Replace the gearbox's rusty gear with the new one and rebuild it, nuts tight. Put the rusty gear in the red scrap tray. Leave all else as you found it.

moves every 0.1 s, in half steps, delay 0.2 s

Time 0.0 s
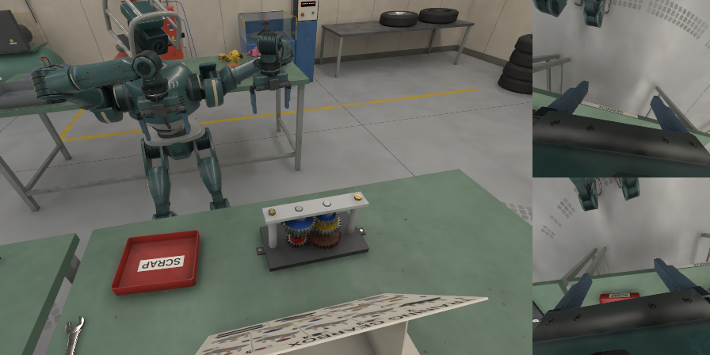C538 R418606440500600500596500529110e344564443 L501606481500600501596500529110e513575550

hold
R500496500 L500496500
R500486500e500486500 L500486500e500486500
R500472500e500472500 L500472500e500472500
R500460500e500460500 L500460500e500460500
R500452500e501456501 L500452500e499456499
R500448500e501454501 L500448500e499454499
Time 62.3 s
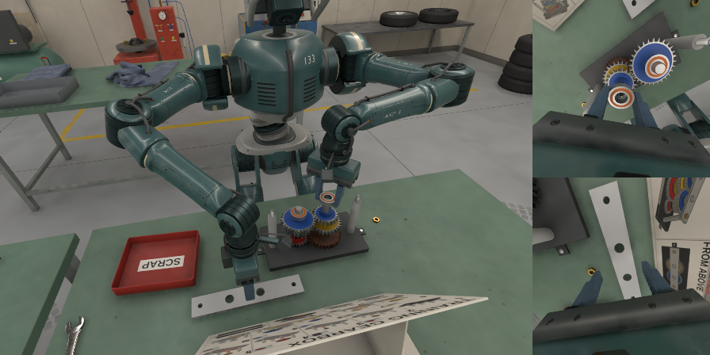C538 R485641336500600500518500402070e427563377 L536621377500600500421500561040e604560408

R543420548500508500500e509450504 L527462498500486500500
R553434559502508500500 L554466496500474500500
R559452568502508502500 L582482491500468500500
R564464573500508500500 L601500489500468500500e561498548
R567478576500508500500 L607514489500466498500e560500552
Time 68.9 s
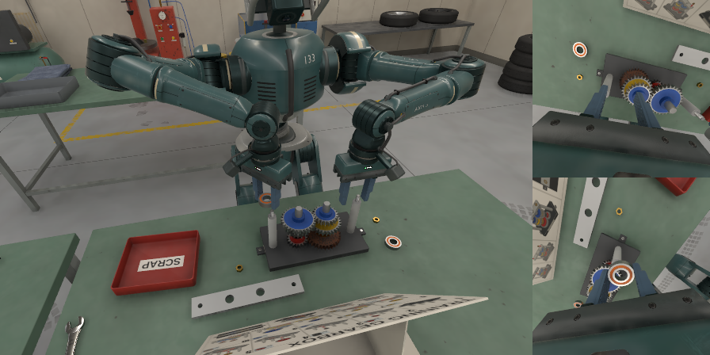C538 R494616370501600500421500561041e427535384 L548617373501600500402500479047e612558414

R428570492500442502500 L397500502e419498460
R442580493500444500500e457560509 L411500503e427500470
R456590494500446500500e469568503 L434500502e444500477
R470596497500450500500e480572498 L459500501e466500488
R482594498500454500500e496562491 L482500500e486500497
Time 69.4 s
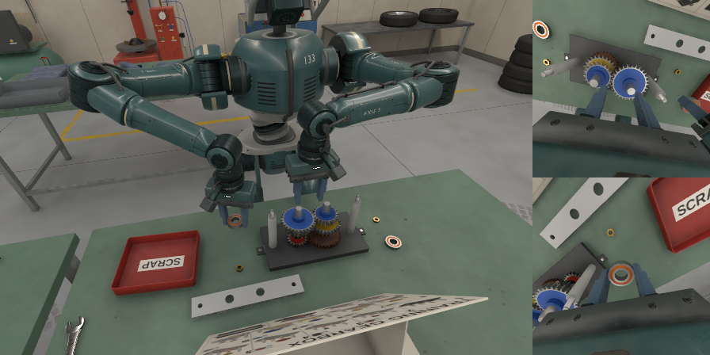C538 R474636368500600500401500511041e408551389 L520617373501600500402501479047e589558401

R490588498500460500500
R496568499500472500500e510540490
R500548500498482500500e501540496
R502530500
R500522502
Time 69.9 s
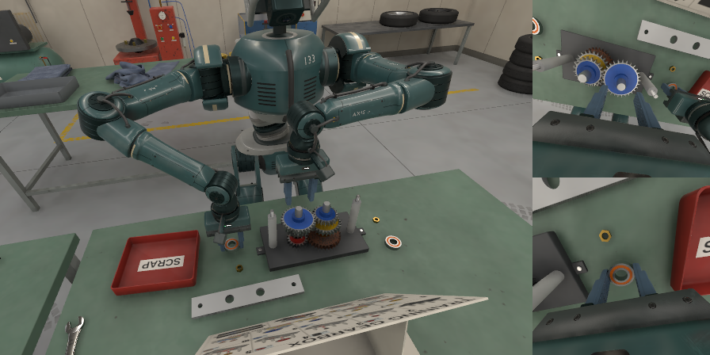C538 R471655368500600501402500480041e408563386 L518617373500600500402500478047e587558401

R500512500
hold
hold
hold
R500500500500500500515 L500512498
L500528498
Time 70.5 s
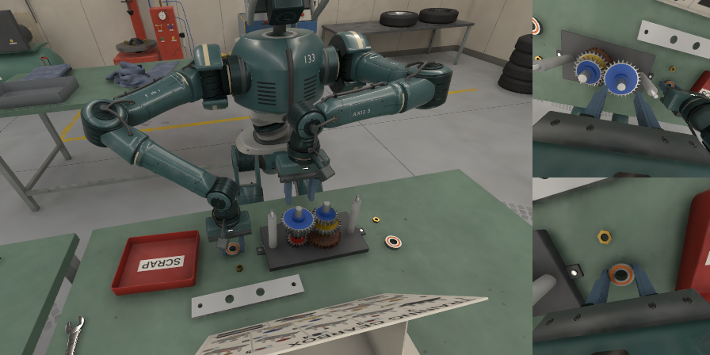C538 R471659368500600500402500478041e409567386 L518617373500600500402500478047e587557401

L498552500
L498566500
L500558500
L500538500
L500520500
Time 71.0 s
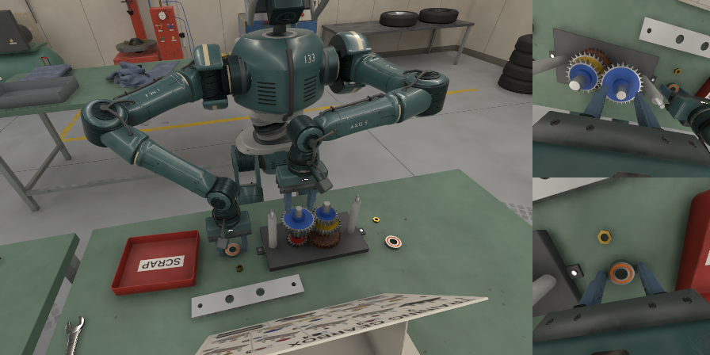C538 R471659368500600500402500478056e409567386 L518626373500600500402500478047e586563400

hold
hold
L500498502502500500460
L500498502502500500460
L500500500500500500460
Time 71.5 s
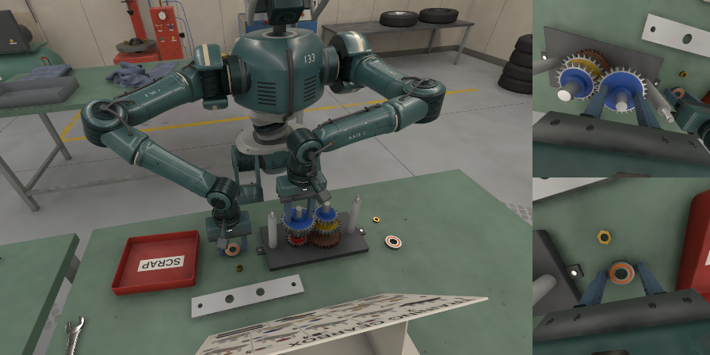C538 R471659368500600500402500478056e409567386 L518632373500600500402500478047e586566400

L500500500500500500466
R500498500
R500486500
R500470500 L500498500
R500442500 L500488500
